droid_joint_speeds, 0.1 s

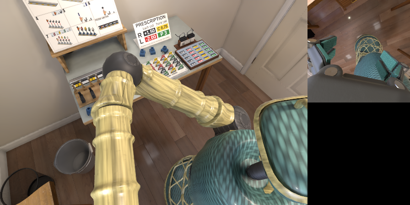R joints 125 -3 106 104 127 93 -67, 328 295 266, 0 0 -100, 0 -100 0, 112. Torso joints 407. Base. Camera 322 141 817, 13 -50 -86, -97 -23 -1

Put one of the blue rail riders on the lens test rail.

[-0.01, 0.02, 0.00, 0.01, 0.00, 0.00, -0.01, 0.00, 0.000, 0.194, 0.000, -0.06]
